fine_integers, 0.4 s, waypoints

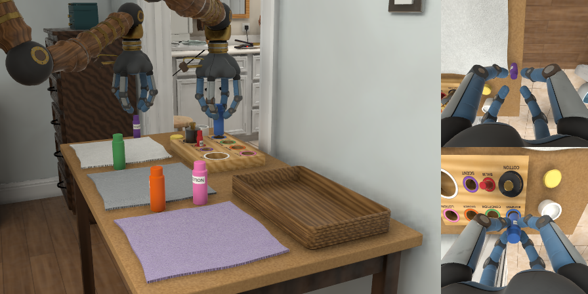R 758 135 106, 0 0 -100, 70 71 0, 26, tips 0 -24 178, 22 0 179, 0 22 178, -24 -1 179. L 559 348 106, 0 0 -100, -71 70 0, 44, tips 0 32 179, 32 0 179, 0 -32 179, -32 0 179. Base. Camera 161 -1192 408, 40 88 -27, 91 -42 0
75840,13542,10626,11963,29045,-9,2597,0,-2392,17828,2224,-41,17853,45,2165,17834,-2393,-76,17869,55855,34807,10638,12077,-28993,40,4400,0,3205,17856,3162,-45,17861,-12,-3155,17894,-3201,-18,17870,0,0,0

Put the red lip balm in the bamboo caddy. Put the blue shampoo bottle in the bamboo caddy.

75838,13332,10699,11964,29047,-6,1124,100,-1289,17320,1120,-27,17341,-32,467,16934,-1082,-137,17249,55826,34645,10653,12078,-28996,26,4394,0,3214,17856,3175,-45,17858,-12,-3168,17891,-3214,-18,17866,0,-6,-5
